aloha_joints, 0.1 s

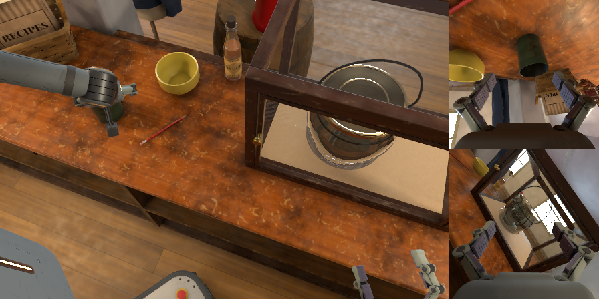R joints 11 17 62 113 -76 21, 546 -150 216, 40 92 2, 55 -26 79, 106. L joints -42 73 115 24 -76 114, 293 525 143, 5 56 -83, -96 26 12, 106. Torso joints 846. Camera 276 -101 878, 21 40 -89, 83 -56 -5
[-0.741, 1.281, 2.010, 0.415, -1.331, 1.990, 1.00, 0.199, 0.305, 1.078, 1.976, -1.326, 0.366, 1.00, 0.846]

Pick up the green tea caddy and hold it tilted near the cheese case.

[-0.783, 1.243, 1.985, 0.320, -1.316, 2.191, 1.00, 0.243, 0.256, 0.988, 1.986, -1.422, 0.133, 1.00, 0.846]
